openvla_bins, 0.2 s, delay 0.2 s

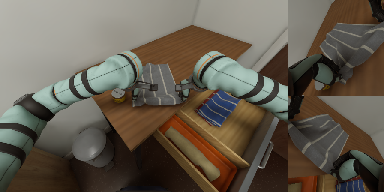R 157 12 459, 0 77 64, 0 -64 77, 0, tips 14 36 102, 18 48 104, 4 47 104. L -37 11 460, -1 77 64, 0 64 -77, 0, tips 14 -34 103, 18 -46 105, 4 -46 105. Base. Head 0 36. Camera 530, 0 -64 -77

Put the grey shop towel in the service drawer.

128 129 128 116 128 128 0 128 128 128 128 128 128 128 128 128 128 129 128 116 127 128 0 128 128 128 128 128 128 128 128 128 128 128 128 128 128
